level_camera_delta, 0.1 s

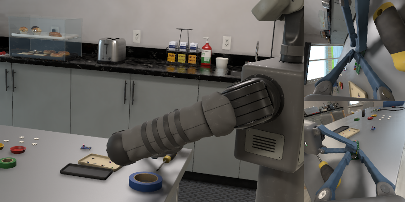R 27 590 1732, -84 33 -42, -45 0 89, 24. L -6 585 1714, -38 41 83, 17 91 -37, 0. Camera 615, 1 22 97, 100 -5 0

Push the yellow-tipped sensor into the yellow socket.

R501508501501500499500 L500499502
